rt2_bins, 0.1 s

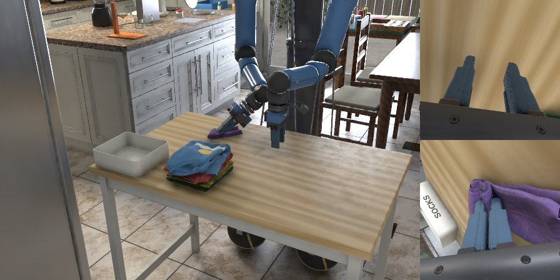R 418 -178 802, 48 -60 -64, -39 50 -77, 7. L 546 109 857, -7 0 -100, 100 0 -7, 39. Base. Camera 1888 572 1505, -80 -44 -41, -47 88 -3

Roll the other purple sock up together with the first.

0 131 137 128 129 128 137 235 128 128 128 128 128 128 150 128 128 128
